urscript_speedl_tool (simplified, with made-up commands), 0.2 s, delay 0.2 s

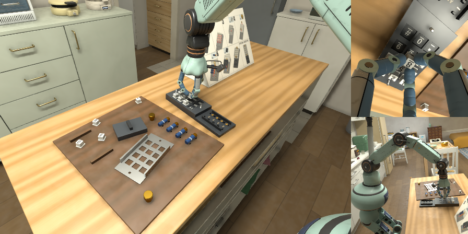R 77 403 645, 0 100 0, -71 0 -71, 15, tips 0 -14 146, 14 8 146, -14 8 146. Base. Camera 467, 3 63 78, 100 -4 0

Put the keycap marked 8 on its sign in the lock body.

speedl(in_tool([-0.001, 0.009, 0.030, 0.00, 0.00, 0.00]), a=5)
rq_move(255)
set_thumb([0.000, 0.000, 0.000])
set_index([0.000, 0.000, 0.000])
set_middle([0.000, 0.000, 0.000])
set_base([0.000, 0.000, 0.00])
